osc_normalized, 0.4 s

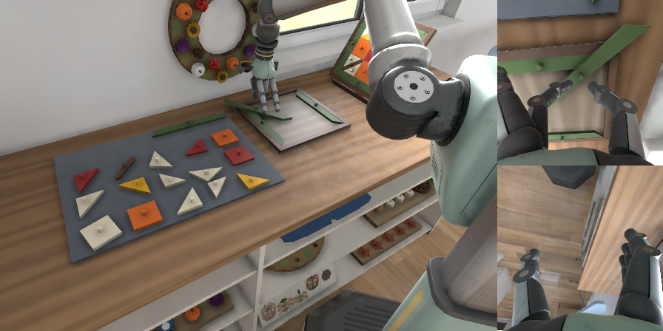R 424 -139 247, -1 -1 -100, 47 88 -1, 126, tips 0 -75 145, 23 74 147, 0 74 147, -23 74 147. L 476 584 70, -5 6 -100, 81 58 0, 23, tips 0 21 144, 23 -103 129, 0 -19 147, -23 -103 129. Base. Camera -505 401 646, 73 15 -67, 23 -97 3

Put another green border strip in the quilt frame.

[0.000, -0.002, 0.000, 0.000, 0.000, 0.000, -1.00, 0.000, 0.000, 0.000, 0.000, 0.000, 0.000, 0.000, 0.000, 0.000, 0.000, 0.000, 0.000, -0.008, 0.010, -0.117, -0.021, -0.021, -0.001, 0.63, 0.000, 0.000, 0.000, 0.000, 0.000, 0.000, 0.000, 0.000, 0.000, 0.000, 0.000, 0.000, 0.000, 0.000, 0.000]
